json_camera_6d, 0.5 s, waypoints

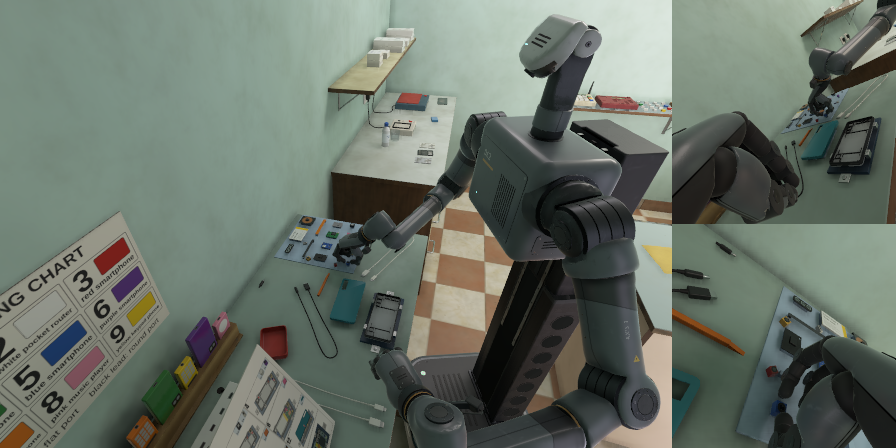R 44 135 1236, 3 80 60, -87 -28 41, 5, tips 17 31 107, 25 62 109, 6 44 75, -13 40 67. L 119 317 749, -8 47 88, 40 82 -40, 0, tips 16 -41 123, 24 -52 125, 6 -50 124, -13 -52 121. Base. Camera 1687, -3 -80 -60
{"right": {"position": [0.044, 0.135, 1.236], "rotation": [-0.495, 0.533, -0.686, -0.868, -0.280, 0.410], "gripper": 0.005, "thumb": [0.017, 0.031, 0.107], "index": [0.025, 0.062, 0.109], "middle": [0.006, 0.044, 0.075], "ring": [-0.013, 0.040, 0.067]}, "left": {"position": [0.119, 0.317, 0.749], "rotation": [0.914, -0.320, 0.249, 0.398, 0.824, -0.404], "gripper": 0.000, "thumb": [0.016, -0.041, 0.123], "index": [0.024, -0.052, 0.125], "middle": [0.006, -0.050, 0.124], "ring": [-0.013, -0.052, 0.121]}, "base": [0.000, 0.000, 0.000]}

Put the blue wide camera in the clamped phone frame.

{"right": {"position": [0.043, 0.136, 1.236], "rotation": [-0.495, 0.533, -0.686, -0.868, -0.280, 0.410], "gripper": 0.000, "thumb": [0.017, 0.036, 0.107], "index": [0.025, 0.057, 0.109], "middle": [0.006, 0.044, 0.074], "ring": [-0.013, 0.040, 0.067]}, "left": {"position": [0.119, 0.317, 0.749], "rotation": [0.914, -0.320, 0.249, 0.398, 0.824, -0.404], "gripper": 0.000, "thumb": [0.016, -0.043, 0.122], "index": [0.024, -0.050, 0.124], "middle": [0.006, -0.050, 0.124], "ring": [-0.013, -0.052, 0.121]}, "base": [0.000, 0.000, 0.000]}
